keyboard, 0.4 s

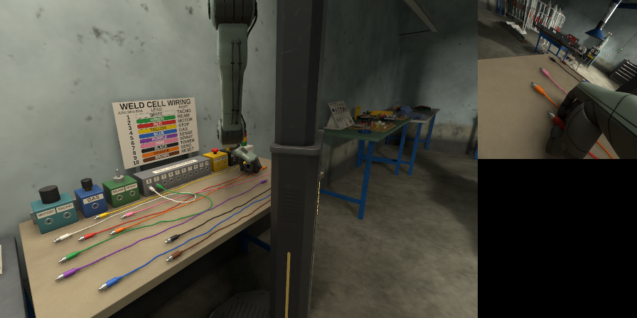R 50 461 1196, 7 99 12, 88 0 -47, 12, tips 22 34 128, 23 79 130, 8 52 90, -13 49 79. Base. Camera 458, -1 30 95, 100 3 0

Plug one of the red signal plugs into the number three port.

> x5 thumb 0 5 1 index -1 -4 1
